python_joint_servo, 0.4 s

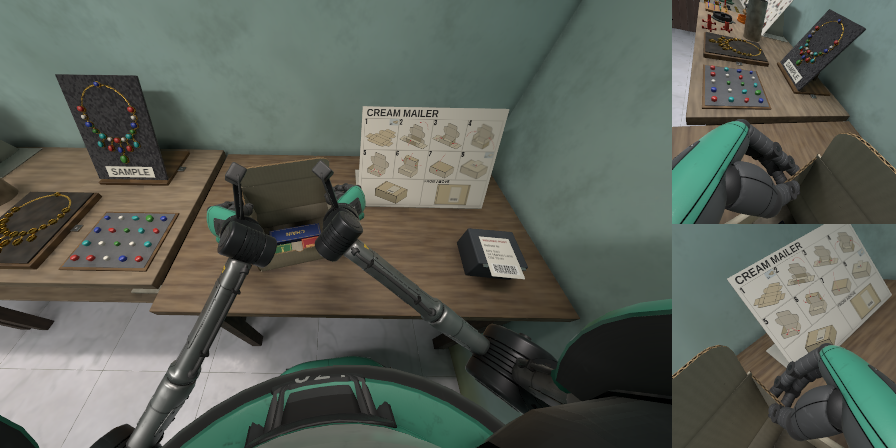R joints 16 16 -45 118 -32 -83 128, 499 -48 172, 72 41 -57, 46 -89 -6, 1, tips 17 39 124, 25 57 126, 7 54 124, -10 43 56, -22 41 51. L joints 2 12 -30 127 -40 -88 123, 474 158 178, 78 -20 -59, -19 -98 9, 0, tips 17 -38 124, 25 -54 127, 6 -52 125, -10 -43 56, -22 -42 51. Torso joints 303. Base. Head -7 49. Camera 107 -9 571, 60 -8 -79, -12 -99 1
right.servo_j([0.273, 0.274, -0.787, 2.067, -0.566, -1.456, 2.234])
right.gripper.move(0.001)
right.move_thumb(0.017, 0.039, 0.124)
right.move_index(0.025, 0.057, 0.126)
right.move_middle(0.007, 0.054, 0.124)
right.move_ring(-0.010, 0.043, 0.056)
right.move_little(-0.022, 0.041, 0.051)
left.servo_j([0.044, 0.211, -0.520, 2.222, -0.700, -1.533, 2.151])
left.gripper.move(0.000)
left.move_thumb(0.017, -0.038, 0.124)
left.move_index(0.025, -0.054, 0.127)
left.move_middle(0.006, -0.052, 0.125)
left.move_ring(-0.010, -0.043, 0.056)
left.move_little(-0.022, -0.042, 0.051)
torso.move(0.303)
base.move(0.000, 0.000, 0.000)
head.move(-0.117, 0.850)

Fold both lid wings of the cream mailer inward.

right.servo_j([0.113, 0.405, -0.896, 2.026, -0.870, -1.242, 2.581])
right.gripper.move(0.000)
right.move_thumb(0.015, 0.045, 0.122)
right.move_index(0.022, 0.049, 0.124)
right.move_middle(0.007, 0.052, 0.124)
right.move_ring(-0.010, 0.043, 0.055)
right.move_little(-0.021, 0.041, 0.052)
left.servo_j([-0.136, 0.306, -0.627, 2.185, -0.967, -1.346, 2.470])
left.move_thumb(0.017, -0.044, 0.122)
left.move_index(0.022, -0.046, 0.124)
left.move_middle(0.006, -0.051, 0.124)
left.move_ring(-0.010, -0.043, 0.057)
head.move(-0.118, 0.849)
